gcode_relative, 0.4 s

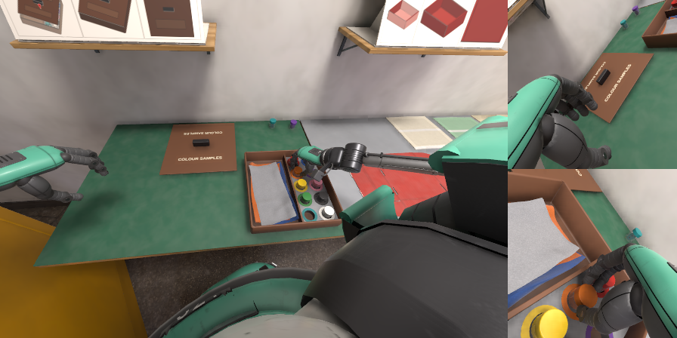R 349 -402 55, 12 -3 -99, 99 9 12, 25, tips 15 26 125, 24 66 126, 7 66 125, -10 43 56, -22 42 50. L 455 163 227, 13 -20 -97, -54 81 -24, 50, tips 15 -14 124, 21 -79 126, 4 -79 125, -13 -79 122, -28 -82 109. Base. Head -30 48. Camera 108 -39 558, 51 -33 -80, -50 -87 5

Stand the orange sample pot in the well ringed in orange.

T1 G91 G1 X0.0 Y0.0 Z0.0 A0.0 B0.0 C0.0 S23.6
T1 M100 (thumb) -1.7 -12.8 2.6
T1 M100 (index) 1.2 7.7 1.9
T1 M100 (middle) 0.1 4.5 1.6
T2 G91 G1 X0.0 Y0.0 Z0.0 A0.0 B0.0 C0.0 S50.4
